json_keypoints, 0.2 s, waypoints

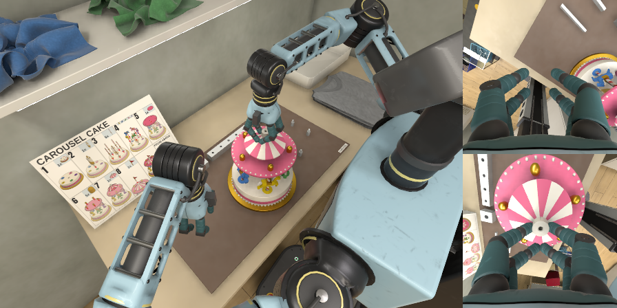R 373 -69 1132, 0 1 -100, -99 -17 0, 17, tips 18 -15 131, 19 18 131, -19 7 128, -19 -7 127. L 342 221 1118, 0 0 -100, 51 -86 0, 32, tips 19 24 131, 19 -24 131, -19 -24 131, -19 24 131. Base. Camera 108 334 1664, 43 -44 -79, -76 -65 -6
{"right": {"points": [373.5, -69.4, 1251.7, 391.7, -65.6, 1131.7, 354.9, -71.8, 1131.7], "thumb": [18.3, -15.4, 130.8], "index": [18.6, 18.1, 130.9], "middle": [-18.6, 7.0, 127.7], "ring": [-18.6, -6.6, 127.5]}, "left": {"points": [342.5, 221.8, 1237.6, 355.7, 199.2, 1117.6, 329.0, 243.8, 1117.5], "thumb": [18.5, 24.0, 130.7], "index": [18.6, -24.2, 130.9], "middle": [-18.6, -23.8, 131.2], "ring": [-18.6, 23.9, 131.1]}, "base": [0.0, 0.0, 0.000]}

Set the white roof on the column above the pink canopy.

{"right": {"points": [373.9, -67.9, 1249.8, 384.4, -66.2, 1129.7, 362.3, -70.4, 1129.9], "thumb": [18.3, -7.8, 128.0], "index": [18.6, 4.5, 126.2], "middle": [-18.6, 4.3, 126.6], "ring": [-18.6, -4.6, 126.5]}, "left": {"points": [342.2, 221.9, 1237.7, 355.5, 199.2, 1117.7, 328.8, 243.8, 1117.6], "thumb": [18.5, 24.3, 130.9], "index": [18.6, -24.6, 131.0], "middle": [-18.6, -23.6, 131.2], "ring": [-18.6, 24.2, 131.1]}, "base": [0.0, 0.1, 0.000]}
